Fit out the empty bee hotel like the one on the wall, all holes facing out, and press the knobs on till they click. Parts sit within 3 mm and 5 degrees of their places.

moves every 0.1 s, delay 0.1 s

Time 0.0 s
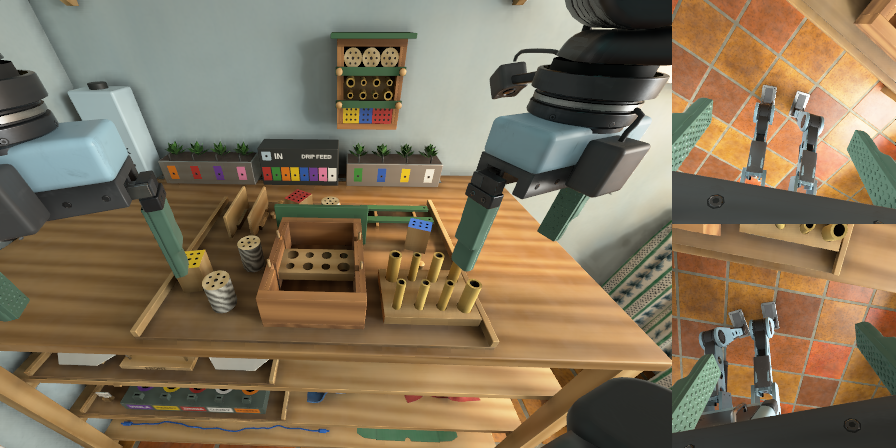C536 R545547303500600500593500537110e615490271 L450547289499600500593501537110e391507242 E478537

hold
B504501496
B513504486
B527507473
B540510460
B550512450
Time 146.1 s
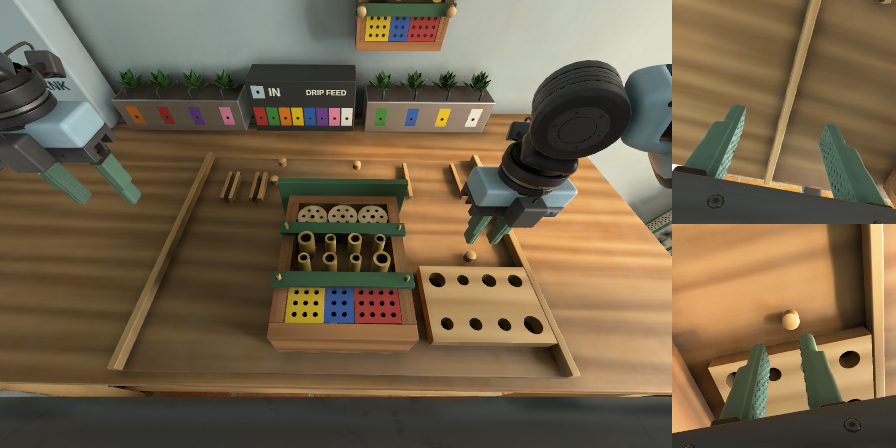C553 R560593312500600499600500498025e622519272 L421571315500600500600500498061e366523260 E500553

hold
R500502501
hold
hold
R500507499500500500504
R499515499
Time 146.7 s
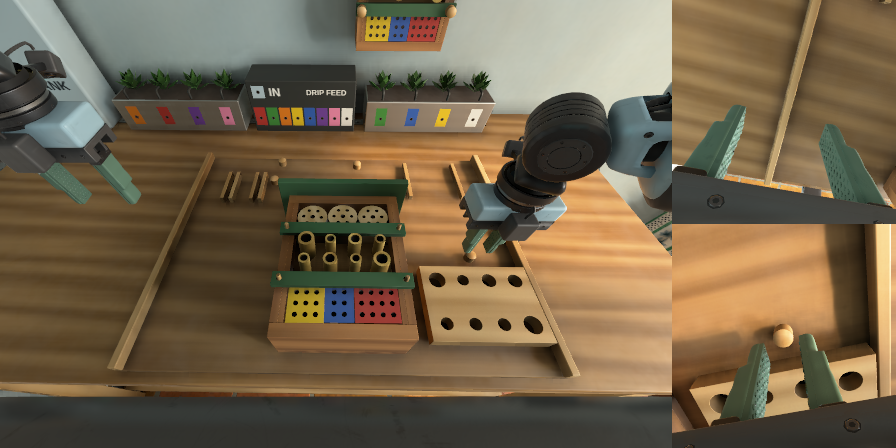C553 R561599312500600500600500498025e623522272 L421571315500600500600500498061e366523260 E500553

R499519500
R500517501
R500510500
hold
R500500499
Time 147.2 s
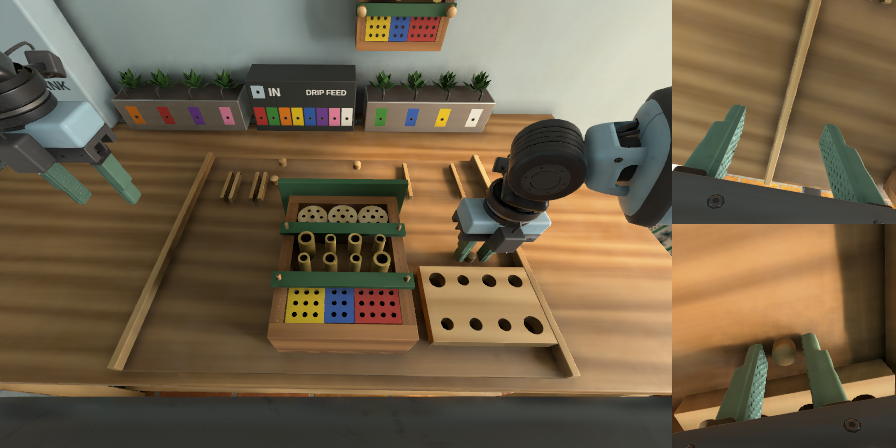C553 R561606312500600500600500498029e622525274 L421571315500600500600500498061e366523260 E500553

hold
R500500500500500500470
hold
hold
hold
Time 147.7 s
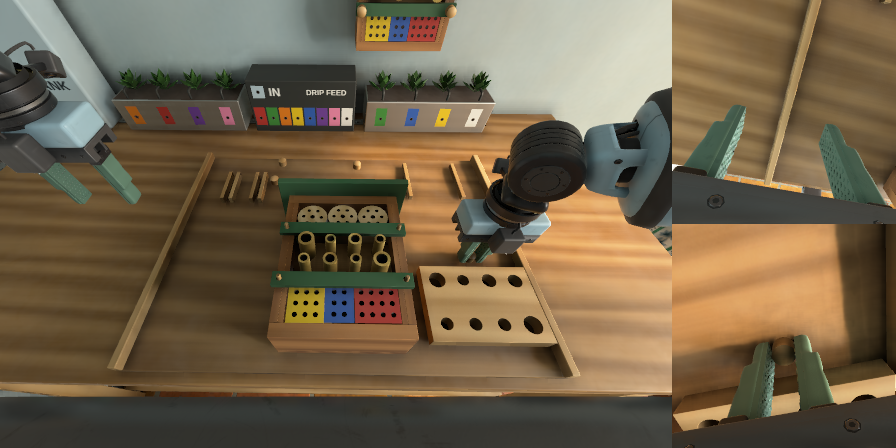C553 R561606312500600500600500498017e622525274 L421571315500600500600500498061e366523260 E500553

R500498500
R499487500
R497473500
R490462501e494480499
R482458501
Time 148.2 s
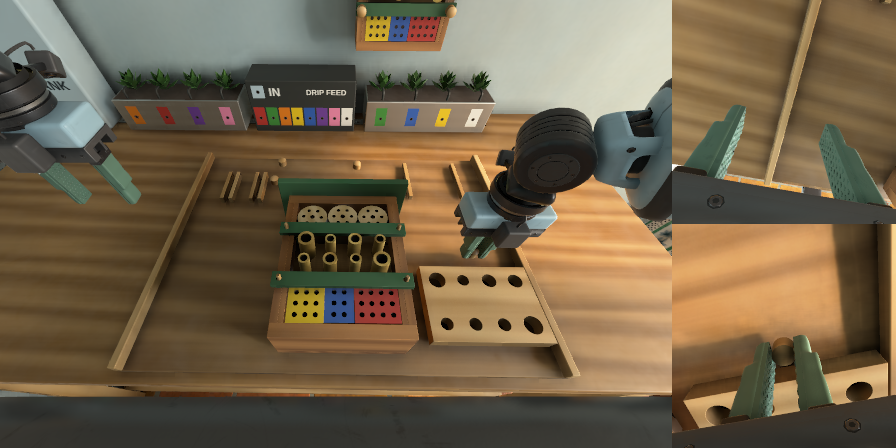C553 R560601312500600500600500498017e623523273 L421571315500600500600500498061e366523260 E500553

R471461501
R462468500
R455476501e466480520
R453483501
R455488500
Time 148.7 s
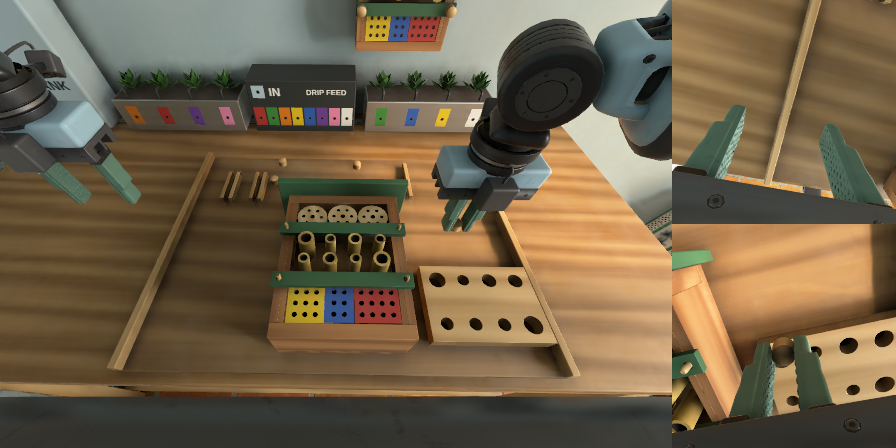C553 R543582312500600500600500498017e611512279 L421571315500600500600500498061e366523260 E500553

R459491500
R472499501
R484505501
R494506500
hold
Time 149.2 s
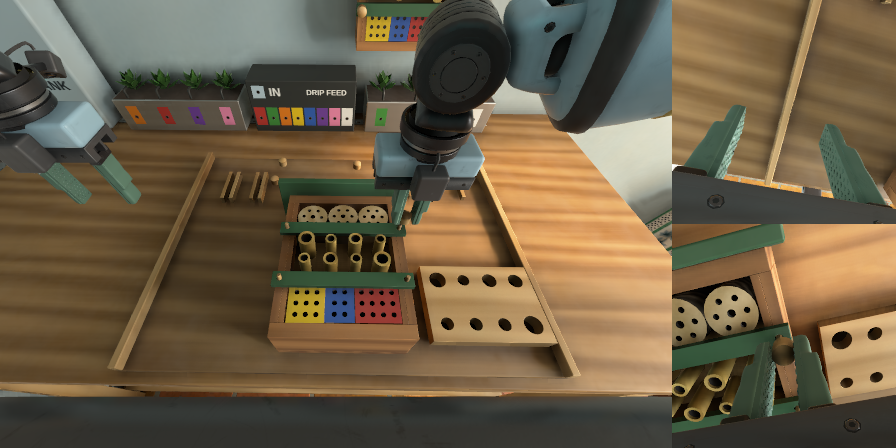C553 R526579313500600500600500498017e596509287 L421571315500600500600500498061e366523260 E500553

hold
R500500500
hold
R500501500
R500503500
R500506499e499499500
R500508499
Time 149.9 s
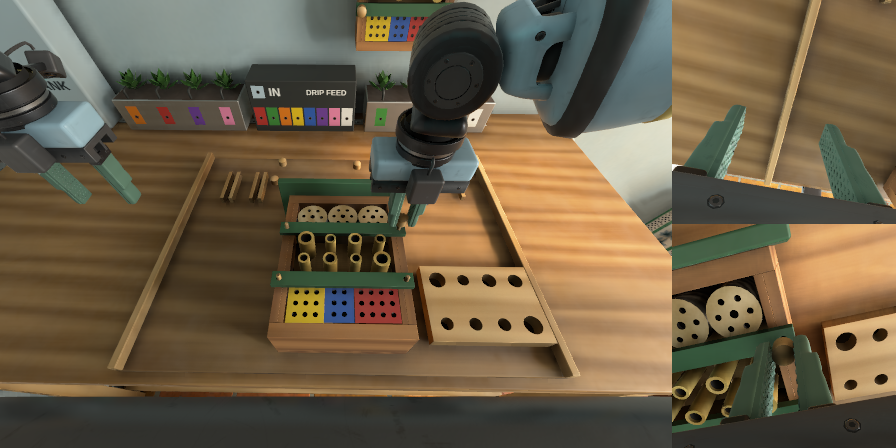C553 R525580313500600500600500498017e596510288 L421571315500600500600500498061e366523260 E500553

R500506500
R500504500
R500502500
R500501500
hold
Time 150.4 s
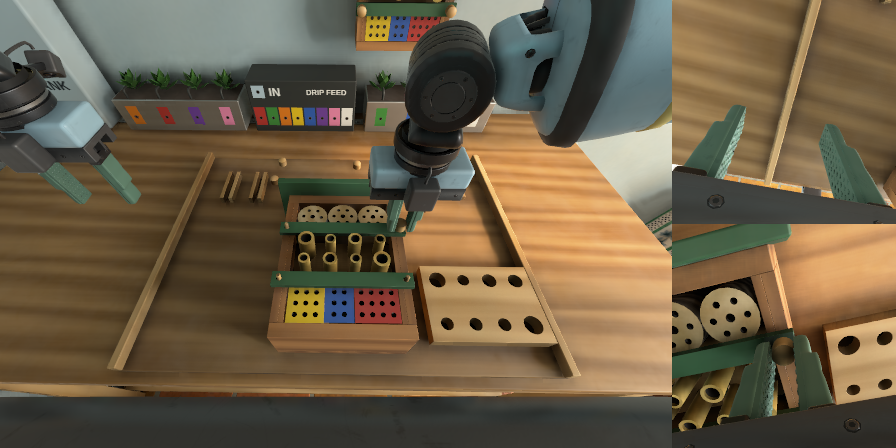C553 R525583313500600500600500498017e596510288 L421571315500600500600500498061e366523260 E500553

hold
R500500500500500500513
hold
hold
hold
R499492503501500500500
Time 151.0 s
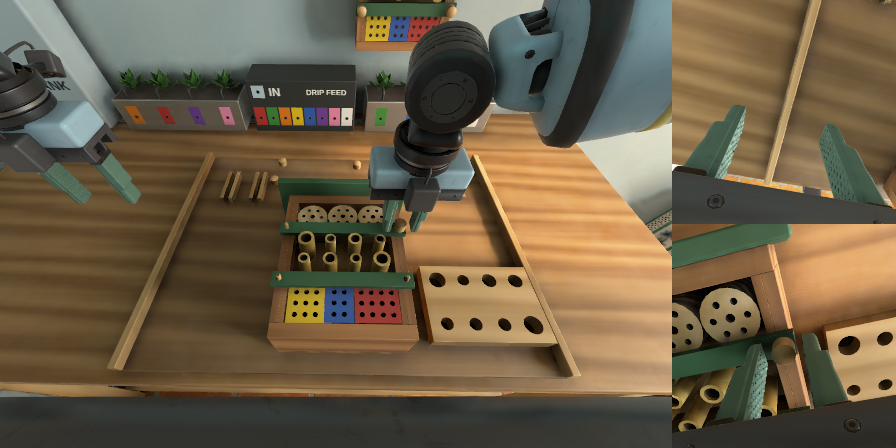C553 R525583313500600500600500498030e596510288 L421571315500600500600500498061e366523260 E500553

R498479509
R496475521503500500500
R493482536505500500500e486494503
R491492548507500500500e480499508
R490499552507500500500e478505511
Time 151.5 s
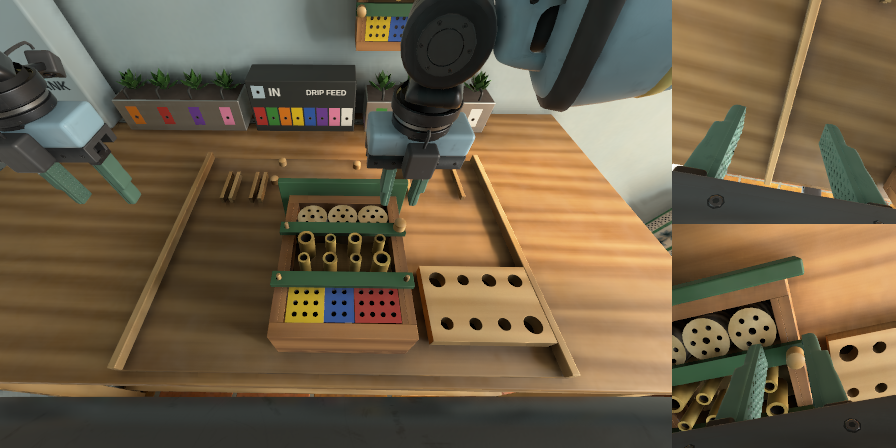C553 R523575322500600504600500498030e592507288 L421571315500600500600500498061e366523260 E500553

R490503552507500500500e476509512
R490504552508500499500e473510512
R490505552508500499500e473511511
R490505552508500500500e472513511
R490512550508500500500e473518510
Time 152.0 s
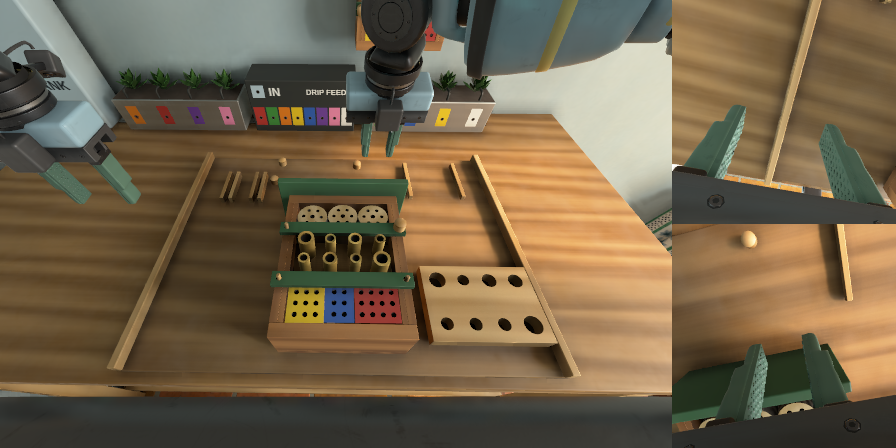C553 R518575349501599517600499498030e579512294 L421571315500600500600500498061e366523260 E500553

R491520547508500500500e471522511
R492529540506500500500
R494536529505500500500
R497539518
R499535509
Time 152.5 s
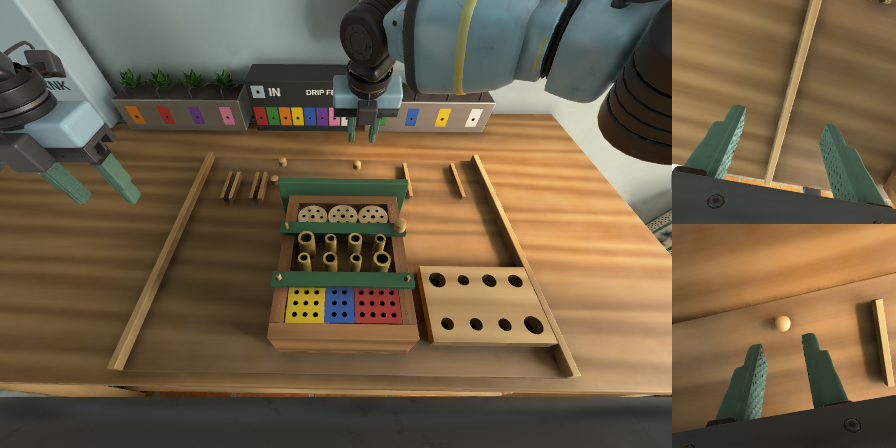C553 R514587372501596528600499498030e565524300 L421571315500600500600500498061e366523260 E500553

R499525503
R499511500
hold
hold
hold
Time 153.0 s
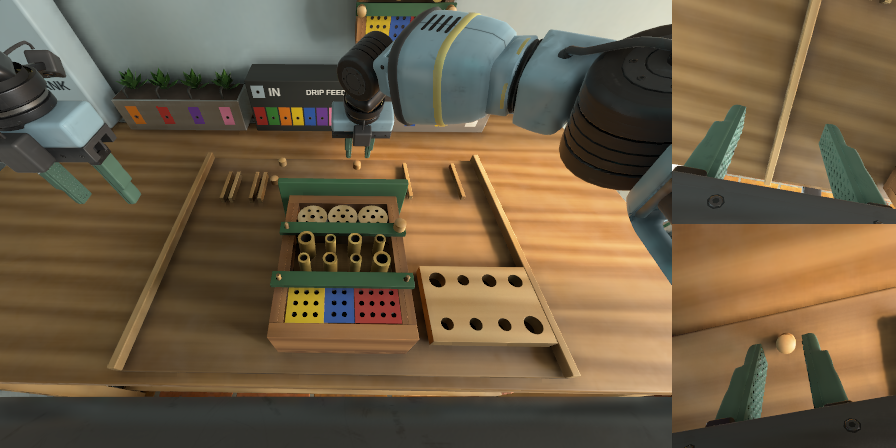C553 R514597374501596529600499498030e563531301 L421571315500600500600500498061e366523260 E500553

R500508501
R500516501e498505500
R500520500
R500516500
R500509500501500501500
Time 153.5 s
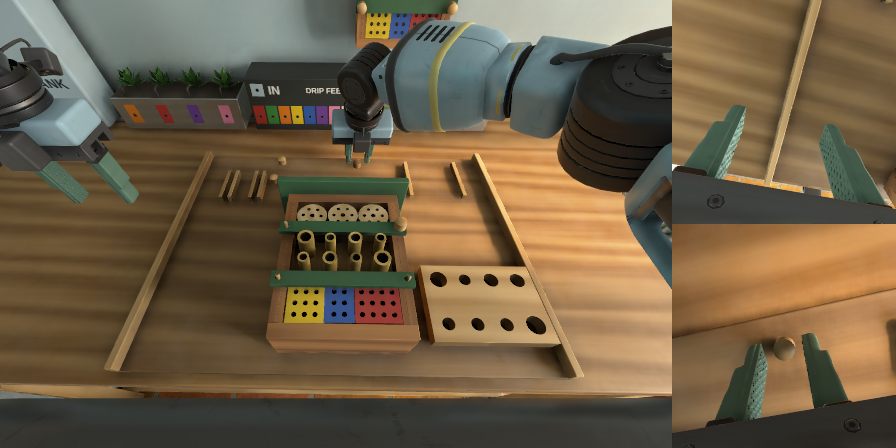C553 R514601374501596529600499498030e562531301 L421570314500600500600500498061e366523260 E500553

hold
hold
hold
R500499500500500500470
hold
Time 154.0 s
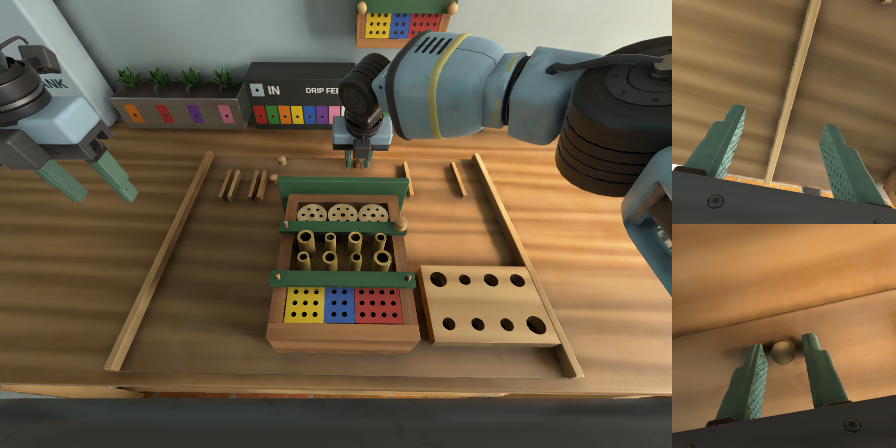C553 R514604374501595530600500498030e563533301 L421570315500600500600500498061e366523260 E500553

R500500500
hold
R499493499
R499478497
R496465492
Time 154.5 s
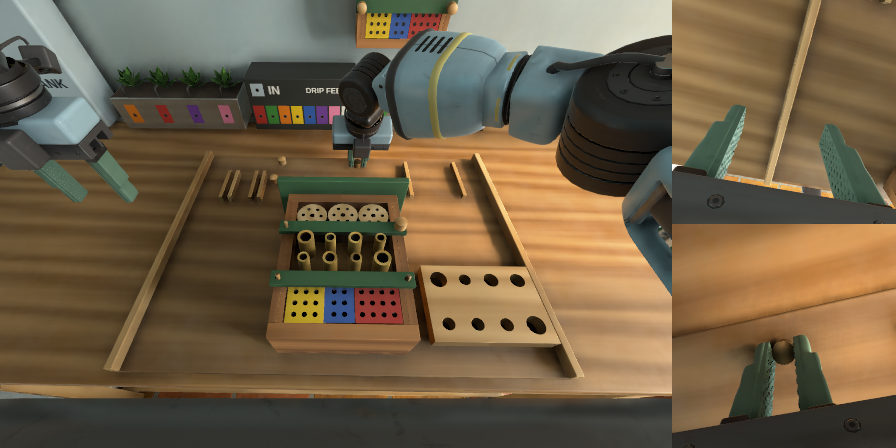C553 R514603373501595530600500498017e563532301 L421570315500600500600500498061e366523260 E500553

R491458483
R486458474e505467493
R483463467e503465491
R480471461499500499500e501471491
R478476457e499476492
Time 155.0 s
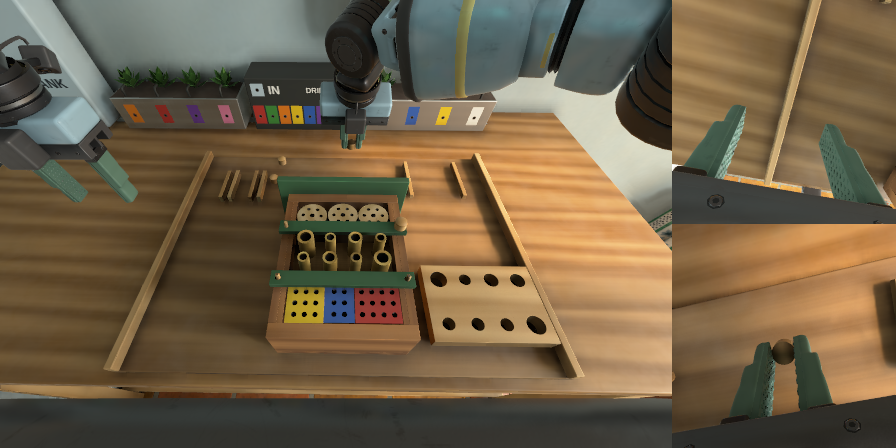C553 R508582363500595530600500498017e566517298 L421570314500600500600500498061e366523260 E500553

R477480455e499477491
R476483455e495480492
R476484454e492480491
R476485455e489481491
R476486454e487481490
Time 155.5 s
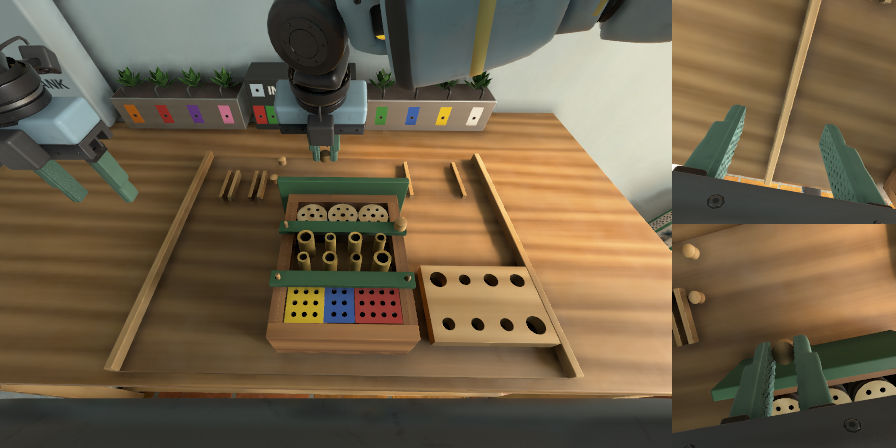C553 R495572339501595530600500498017e564505293 L421570315500600500600500498061e366523260 E500553

R475489454
R478500458
R482515465
R488525477
R494525489e490507503
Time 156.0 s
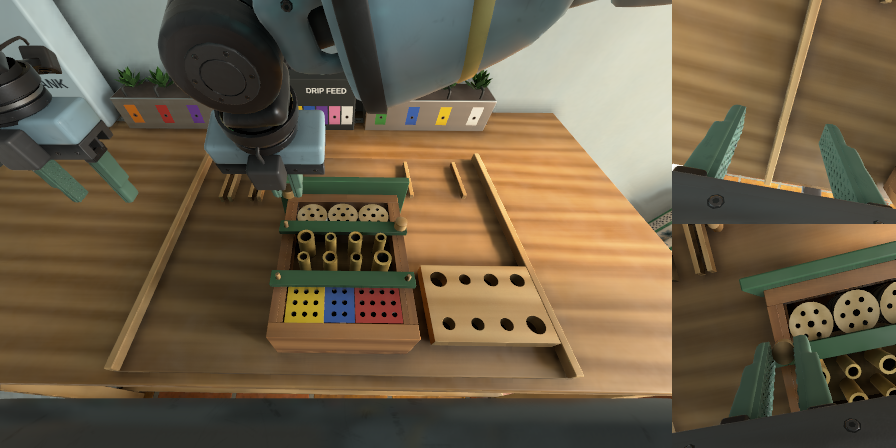C553 R483570317501595530600499498017e556499290 L421570315500600500600500498061e366523260 E500553

R498518497e495504502
R500508500
hold
hold
hold
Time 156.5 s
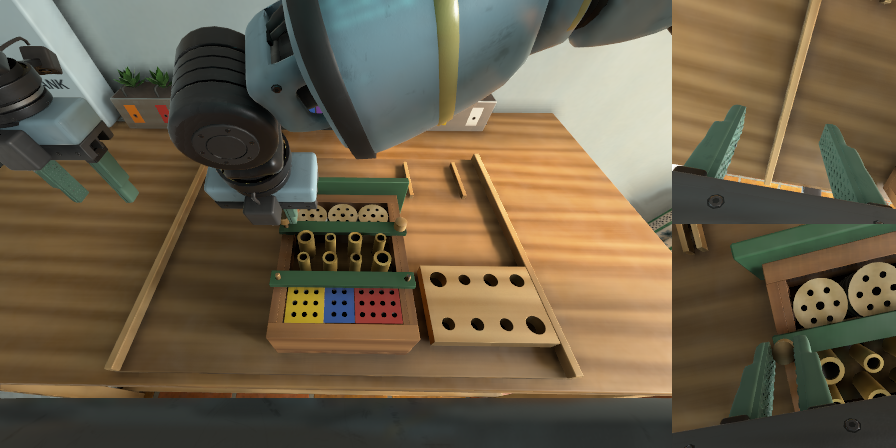C553 R481578314501596530600500498017e553501290 L421570315500600500600500498061e366523260 E500553

R500501500
R500502500
R500505500
R500507500
R500507500
R500505500
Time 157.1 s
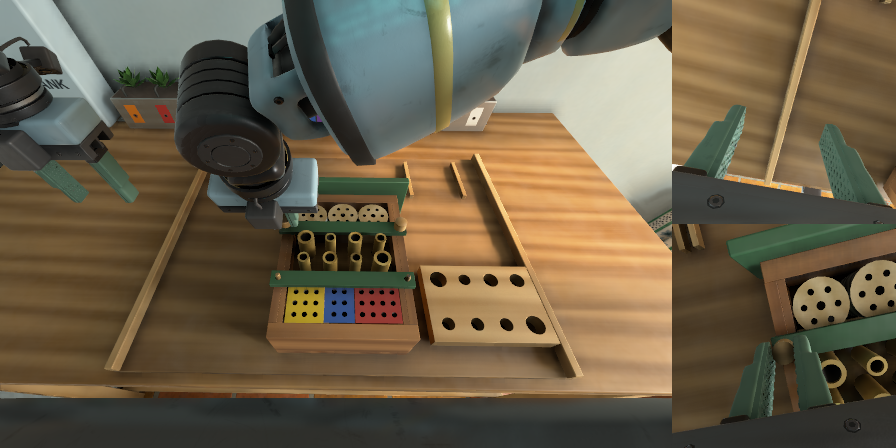C553 R482580314501596530600499498017e553502291 L421570315500600500600500498061e366523260 E500553

hold
hold
hold
R500500500501500500511 L500500500500500500469
hold
hold
